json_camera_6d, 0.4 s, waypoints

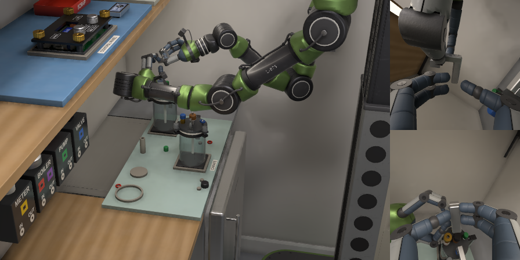R -111 -272 2066, -82 0 57, 42 -67 61, 11, tips 0 -14 129, 12 14 130, -12 14 130. L -129 -243 2092, 30 -65 69, 45 74 50, 17, tips 0 18 129, 12 -16 130, -12 -17 130. Base. Camera 1117, 0 -87 -49
{"right": {"position": [-0.111, -0.272, 2.066], "rotation": [-0.384, -0.739, -0.554, 0.421, -0.674, 0.607], "gripper": 0.011, "thumb": [0.000, -0.014, 0.129], "index": [0.012, 0.014, 0.130], "middle": [-0.012, 0.014, 0.130]}, "left": {"position": [-0.129, -0.243, 2.092], "rotation": [0.842, -0.160, -0.516, 0.449, 0.739, 0.503], "gripper": 0.017, "thumb": [0.000, 0.018, 0.129], "index": [0.012, -0.016, 0.130], "middle": [-0.012, -0.017, 0.130]}, "base": [0.000, 0.000, 0.000]}

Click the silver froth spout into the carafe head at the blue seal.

{"right": {"position": [-0.064, -0.224, 2.013], "rotation": [-0.665, -0.670, -0.331, 0.322, -0.656, 0.683], "gripper": 0.000, "thumb": [0.000, -0.008, 0.125], "index": [0.012, 0.010, 0.128], "middle": [-0.012, 0.010, 0.128]}, "left": {"position": [-0.178, -0.106, 2.014], "rotation": [0.924, -0.164, -0.345, 0.263, 0.929, 0.262], "gripper": 0.021, "thumb": [0.000, 0.019, 0.129], "index": [0.012, -0.018, 0.130], "middle": [-0.012, -0.018, 0.130]}, "base": [0.000, 0.000, 0.000]}
